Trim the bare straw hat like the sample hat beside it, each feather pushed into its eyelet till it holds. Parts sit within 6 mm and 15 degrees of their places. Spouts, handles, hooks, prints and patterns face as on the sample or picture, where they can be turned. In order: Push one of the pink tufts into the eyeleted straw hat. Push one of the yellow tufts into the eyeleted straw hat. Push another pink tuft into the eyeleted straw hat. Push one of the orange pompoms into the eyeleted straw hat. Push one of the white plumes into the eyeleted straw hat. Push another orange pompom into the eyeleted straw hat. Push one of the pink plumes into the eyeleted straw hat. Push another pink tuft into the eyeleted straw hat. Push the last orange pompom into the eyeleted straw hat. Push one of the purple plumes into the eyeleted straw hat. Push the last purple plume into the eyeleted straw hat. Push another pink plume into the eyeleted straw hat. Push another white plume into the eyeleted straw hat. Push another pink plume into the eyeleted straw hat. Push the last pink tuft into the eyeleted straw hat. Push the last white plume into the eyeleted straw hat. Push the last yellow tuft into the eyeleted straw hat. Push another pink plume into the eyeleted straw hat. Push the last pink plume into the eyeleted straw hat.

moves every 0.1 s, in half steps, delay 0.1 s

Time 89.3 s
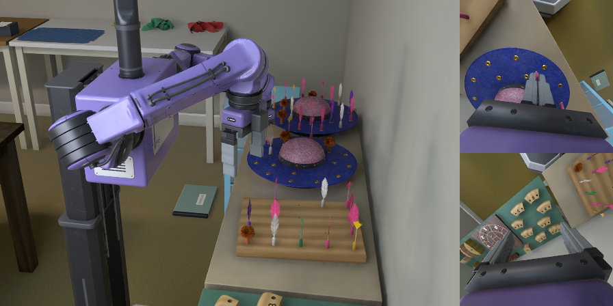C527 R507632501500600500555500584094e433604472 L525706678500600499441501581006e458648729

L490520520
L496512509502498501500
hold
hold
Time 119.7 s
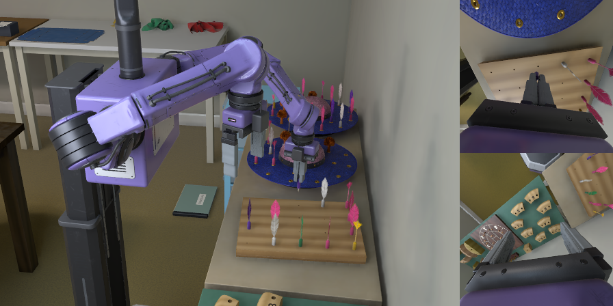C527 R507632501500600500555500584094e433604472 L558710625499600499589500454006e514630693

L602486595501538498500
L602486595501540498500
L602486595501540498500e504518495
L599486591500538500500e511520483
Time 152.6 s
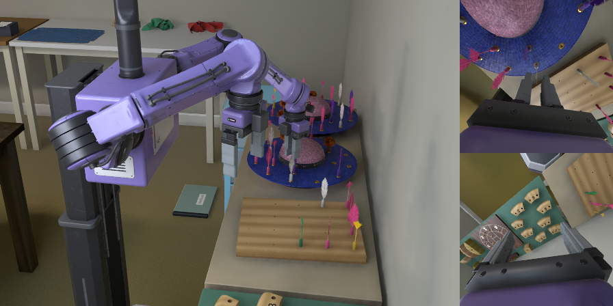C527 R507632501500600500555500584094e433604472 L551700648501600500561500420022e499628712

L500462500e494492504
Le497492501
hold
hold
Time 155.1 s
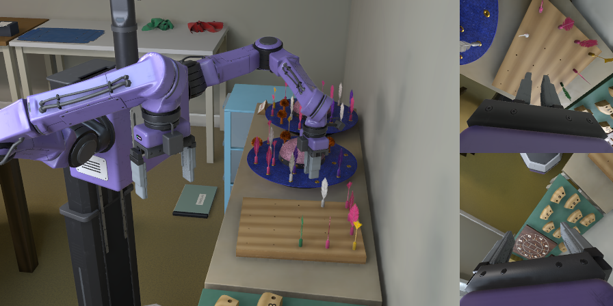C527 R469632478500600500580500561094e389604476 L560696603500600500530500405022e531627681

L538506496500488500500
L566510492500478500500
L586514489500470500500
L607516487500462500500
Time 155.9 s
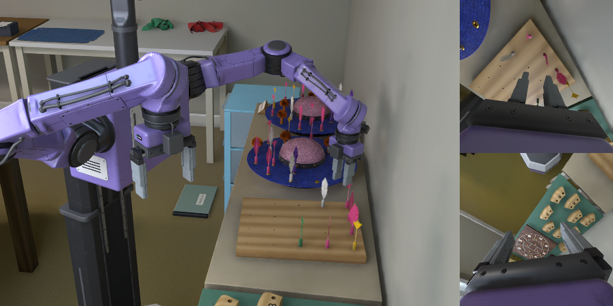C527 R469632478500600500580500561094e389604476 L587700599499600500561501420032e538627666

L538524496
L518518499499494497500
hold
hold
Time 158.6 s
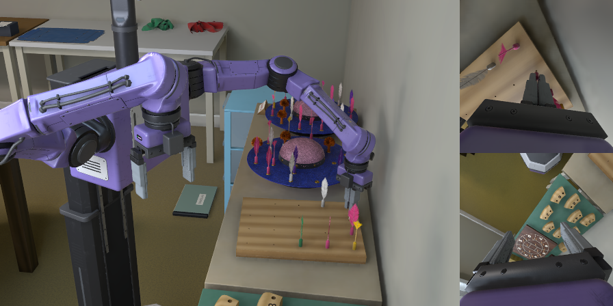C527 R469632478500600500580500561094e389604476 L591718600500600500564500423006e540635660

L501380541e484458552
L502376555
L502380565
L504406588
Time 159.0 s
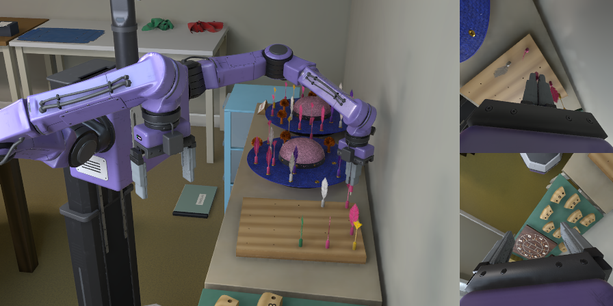C527 R469632478500600500580500561094e389604476 L591699607500600500564499423006e536628669

L505434612502502501500
L505458631
L505466638
L504470640499502502500
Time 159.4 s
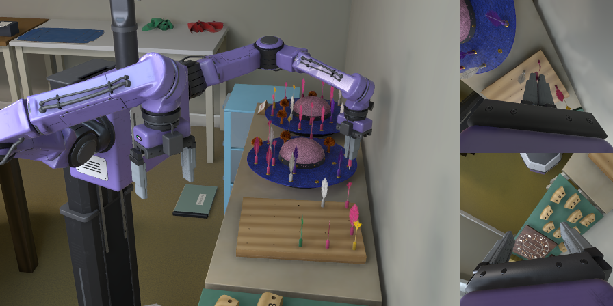C527 R469632478500600500580500561094e389604476 L592688629501600500563500423006e530626683

L504472640
L506476640
L506484640502502501500
L506500640
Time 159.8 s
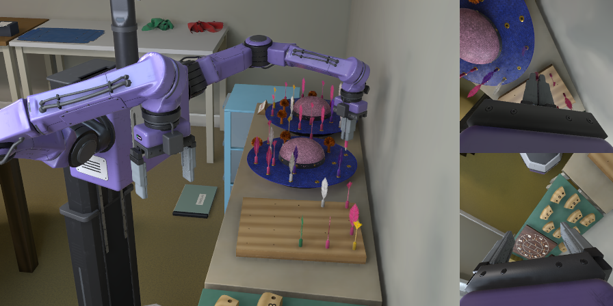C527 R469632478500600500580500561094e389604476 L593685649500600499563499422006e522629694

L505518638
L505530638
L505534638500502500500
L505536638
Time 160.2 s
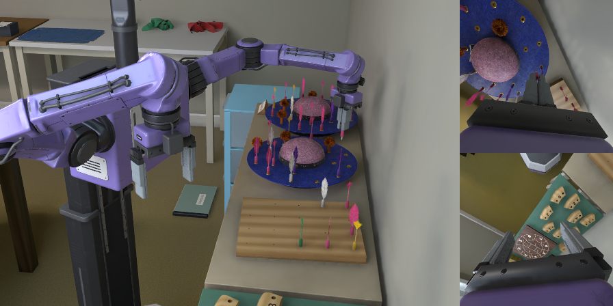C527 R469632478500600500580500561094e389604476 L594688672500600500562500422006e516633700

L506536636
L506536636
L506536636503502499500
L507542634
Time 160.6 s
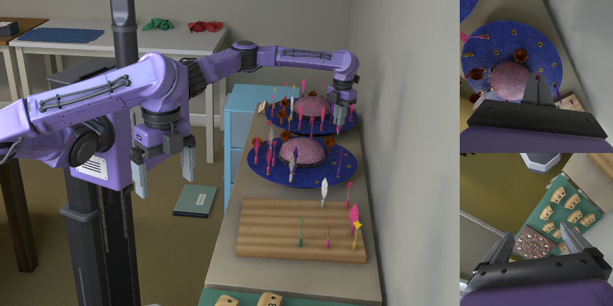C527 R469632478500600500580500561094e389604476 L596695697499600499561500421006e512636703

L505546627
L504554607
L504558581
L504554549
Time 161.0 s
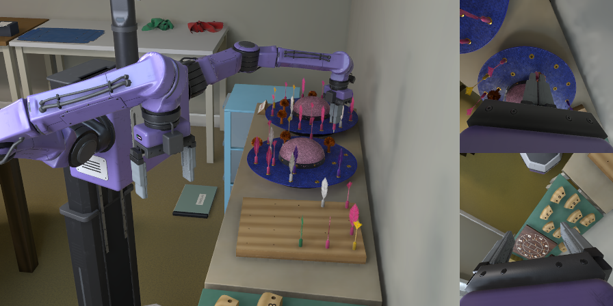C527 R469632479500600500580500561094e389604476 L596703713499600500561500421006e514636702

L504544523
L501526509
hold
hold
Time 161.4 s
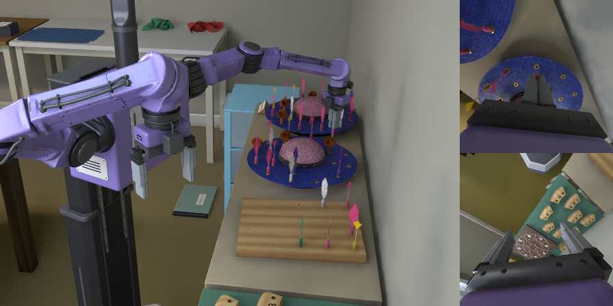C527 R469632478500600500580500561094e389604476 L597708716500600500561500421006e516636700

hold
hold
L501516498
L503532499
L503544499
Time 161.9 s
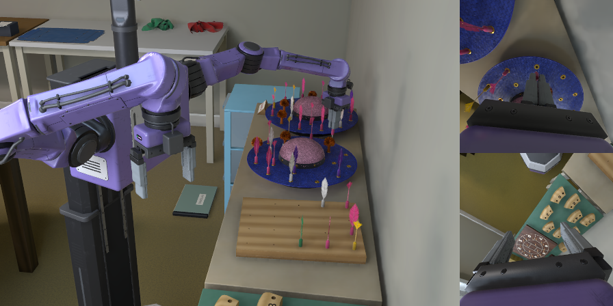C527 R469632478500600500580500561094e389604476 L597709716500600500561500421006e516637700

L503546499
L500542500
L500538500e508512490
L499534502e506514490
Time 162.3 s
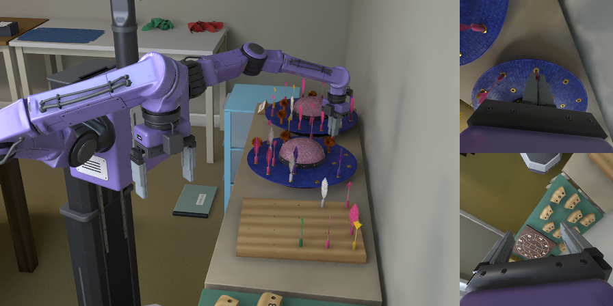C527 R469632478500600500580500561094e389604476 L597717716500600500561500421006e519638698

L500530500
L500520500
hold
L502508501
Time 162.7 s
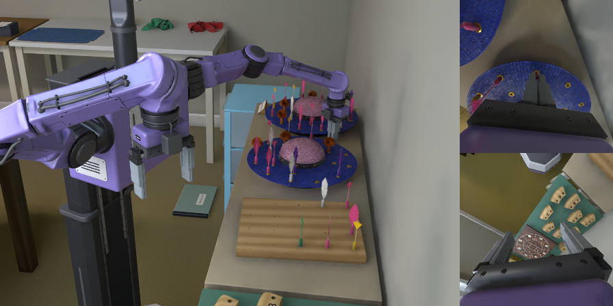C527 R468632478500600500580500561094e389604476 L597719716501600500561500421006e520639697

L502500501
L500498500
hold
hold
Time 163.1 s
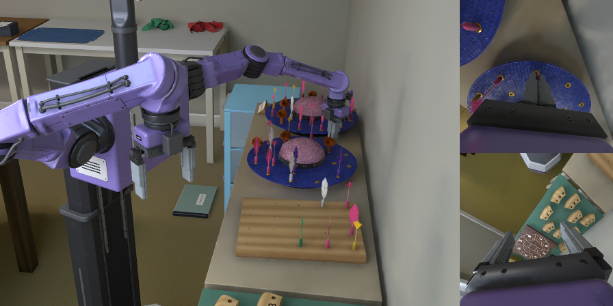C527 R469632479500600500580500561094e389604476 L597719716500600500561500421006e519639697

hold
L500498500500500500516
hold
hold
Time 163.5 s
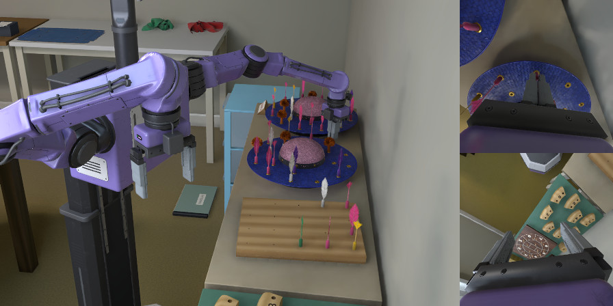C527 R469632478500600500580500561094e389604476 L597719716500600500561500421022e519639697

hold
L500496500
L500480500
L500456500
L500426500
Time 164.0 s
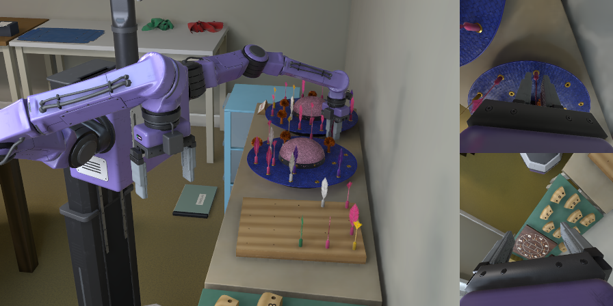C527 R469632478500600500580500561094e389604476 L597718716500600500561500421022e518638698

L499400502
L500380500
L499374493
L497394458500502500500
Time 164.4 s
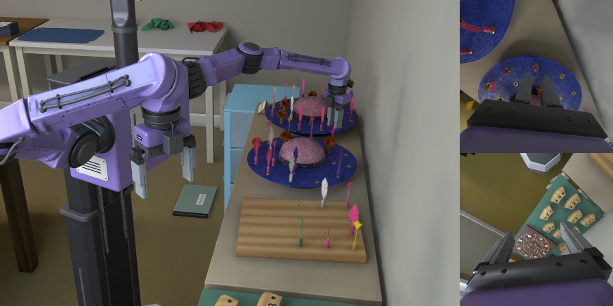C527 R469632478500600500580500561094e389604476 L597701716500600500561500421022e515636701

L495426421
L495460384500506500500
L493482366499506502510
L495492358499506502500
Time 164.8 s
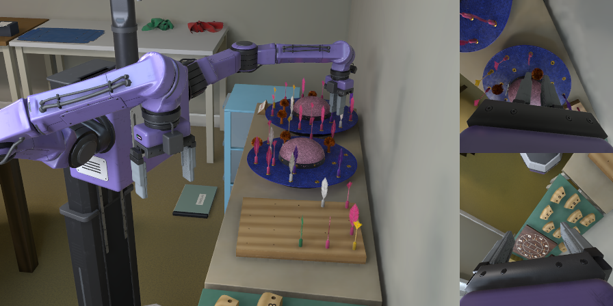C527 R469632478500600500580500561094e389604476 L596689700501600500559500419032e512636703

L493496355499506502500
L494498353499506502500
L492500354499506502500
L491506356499506502500
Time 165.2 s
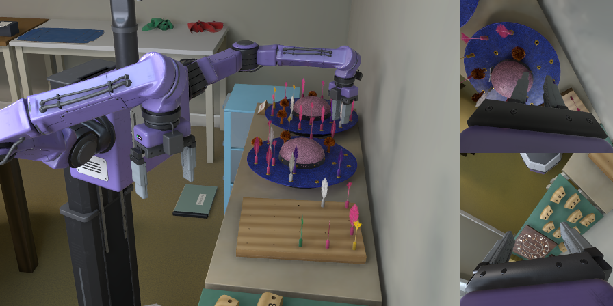C527 R469632478500600500580500561094e389604476 L596689680500600500557500418032e515634701

L493514357498506499500
L493522357498506499500e541486463
L494530360498506499500
L494532360499506502500
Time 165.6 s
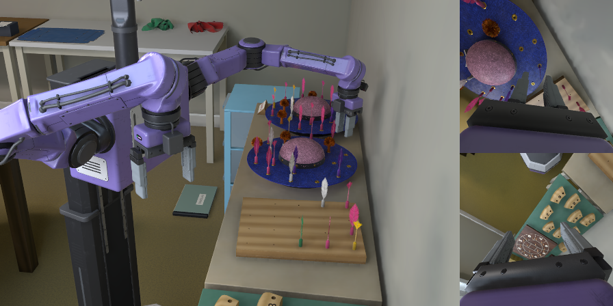C527 R469632478500600500580500561094e389604476 L594691657500600501554500416032e521631695

L494534360499506502500
L494532360498506499500
L492532363498506499500
L493532379
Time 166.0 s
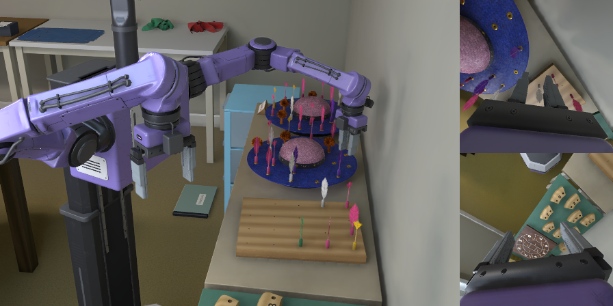C527 R469632478500600500580500561094e389604476 L593696634500600501551501414032e529628684

L495530399500504500500e536504437
L497530432e525506454
L499528459498502499500e516510472
L500522483
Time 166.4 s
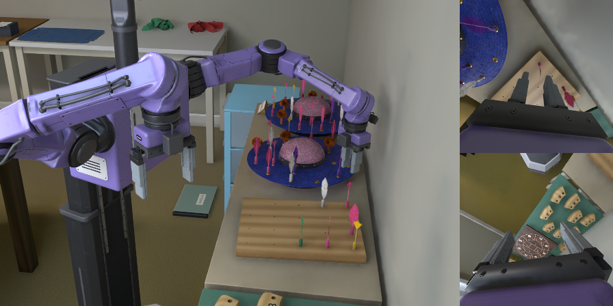C527 R469632478500600500580500561094e389604476 L592701618500600501549501413032e534629675

hold
hold
hold
hold
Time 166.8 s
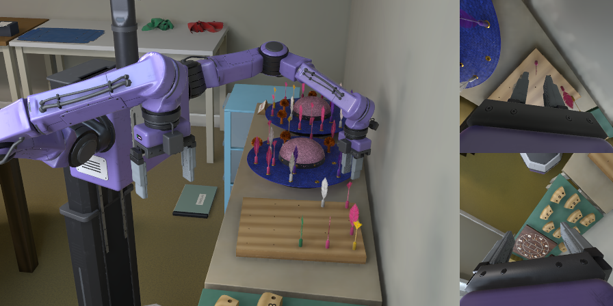C527 R469632478500600500580500561094e389604476 L592703616500600500549500413032e535629675

L500526500
L502554501
L502588501
L502604501
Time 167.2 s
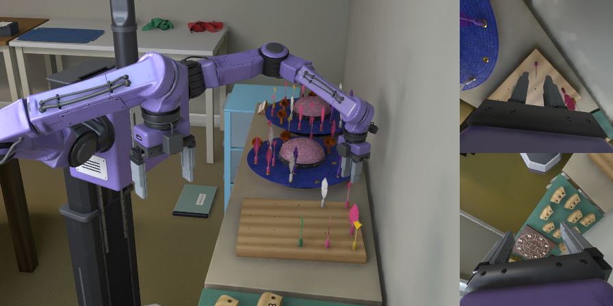C527 R469632478500600500580500561094e389604476 L592712616500600500549500413032e535631673

L500598500
L499578502500500500494e508532486
L500548500
L498526499
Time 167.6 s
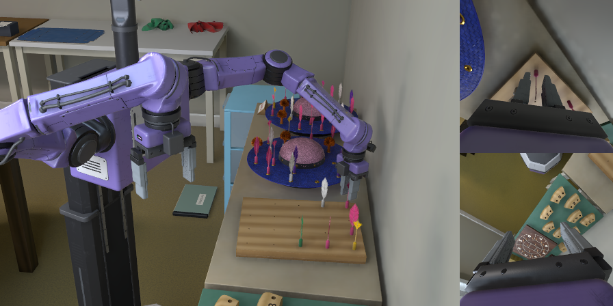C527 R469632478500600500580500561094e389604476 L592724617499600500549500413026e537636670

L500512500
hold
hold
L500500500500500500474
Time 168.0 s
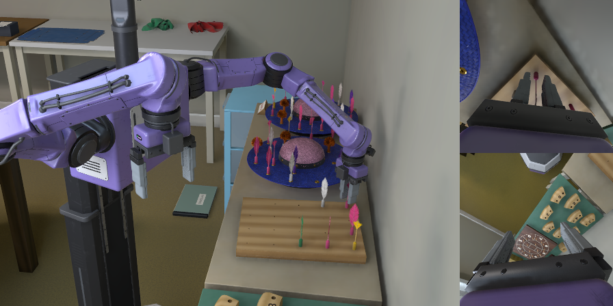C527 R469632478500600500580500561094e389604476 L592726617500600500549500413026e537637670

hold
hold
hold
hold
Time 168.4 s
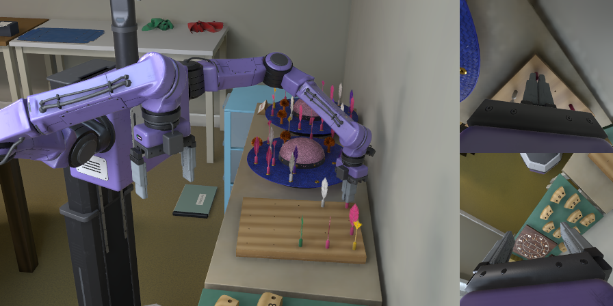C527 R469632478500600500580500561094e389604476 L592726616500600500549500413006e537637670

hold
L500484500
L499468502
L500440506
L501420518
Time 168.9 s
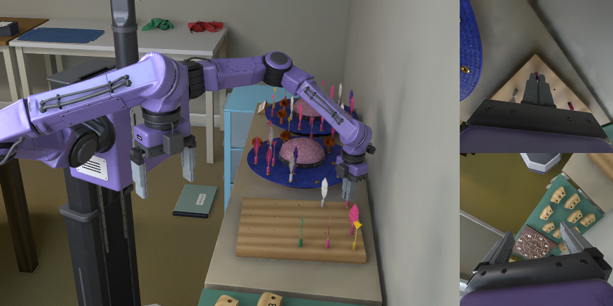C527 R469632478500600500580500561094e389604476 L592722617500600500549500413006e536635671

L506408543
L511404569500496500500
L514404590e467480562
L515404597500494500500e465490561
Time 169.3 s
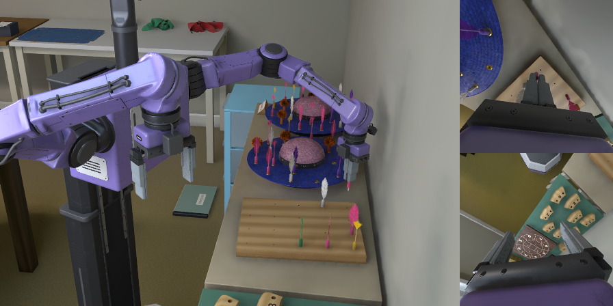C527 R469632478500600500580500561094e389604476 L594706626500600500550499413006e532630679

L516404599
L516404599502494501500
L516404599
L516412601502494501500
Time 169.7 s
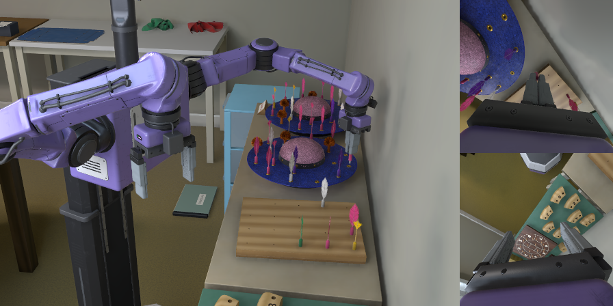C527 R469632478500600500580500561094e389604476 L597691642500600500553499415006e527629688

L517442608502494501500
L518480617502494501500
L520522622502494501500
L520550622500494500500
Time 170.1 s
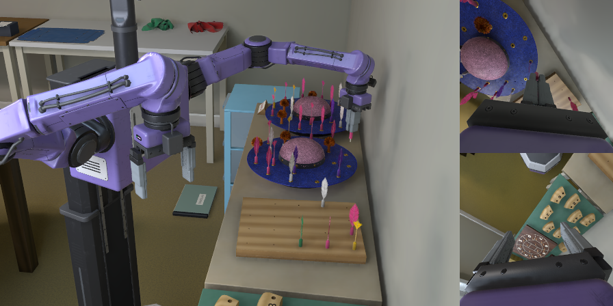C527 R469632478500600500580500561094e389604476 L600684660500600500555500417006e523629693

L521566618500494500500
L520570618500494500500
L518570615500494500500
L518570615501494498500
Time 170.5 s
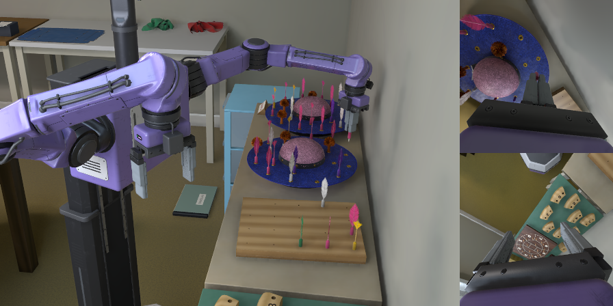C527 R469632478500600500580500561094e389604476 L603695679499600499558500419006e521632695

L517564604501494498500
L513556585
L510546556
L505536530
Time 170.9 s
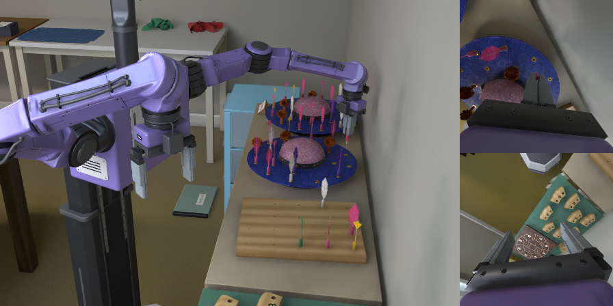C527 R469632479500600500580500561094e389604476 L606705694500600499560500420006e523634693

L504524512
hold
hold
hold
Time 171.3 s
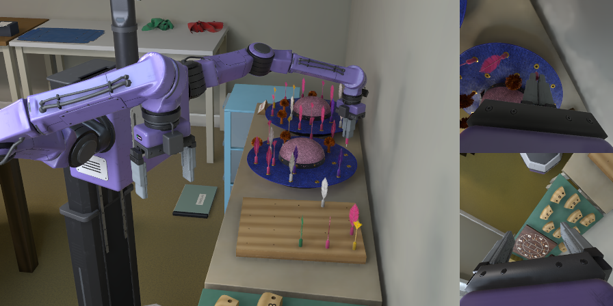C527 R469632478500600500580500561094e389604476 L606708696500600500560500420006e524635692

hold
L500516500
L502530501
L502544501
L502546501
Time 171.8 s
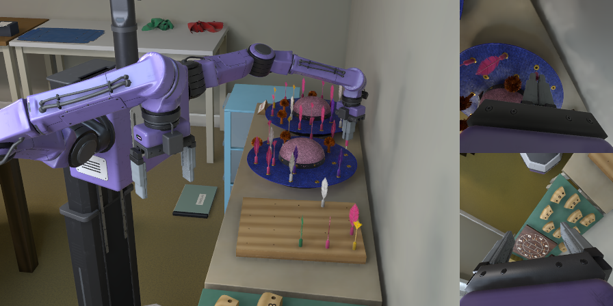C527 R469632478500600500580500561094e389604476 L606712696500600500560500420006e525636691

L501542498
L500538500
L500534500
L500530500
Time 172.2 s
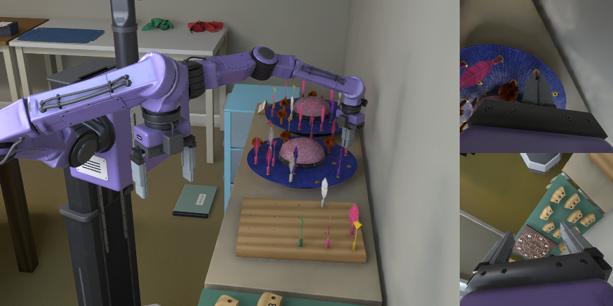C527 R469632478500600500580500561094e389604476 L606719696500600500560500420006e527638689

L500520500
L500514500
L500506500
L500498500
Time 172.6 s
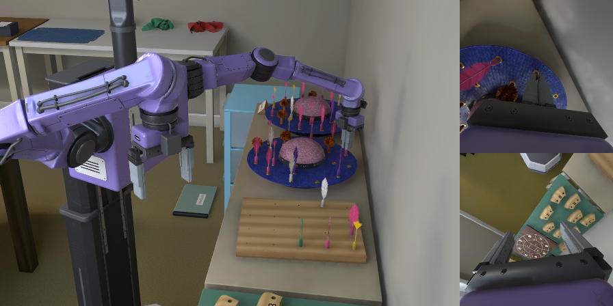C527 R468632478500600500580500561094e389604476 L606719696501600500560499420006e527639688

hold
hold
L500496500
hold
hold
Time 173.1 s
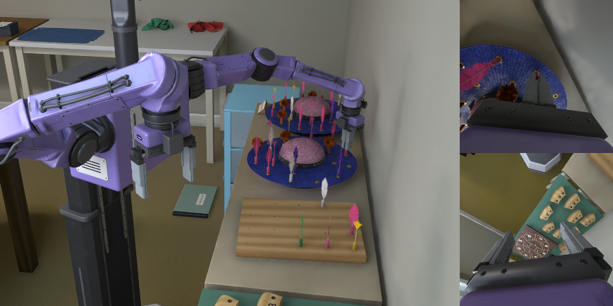C527 R469632478500600500580500561094e389604476 L606719696500600500560500420006e527638689

L500496500500500500516
hold
hold
hold
L500498500
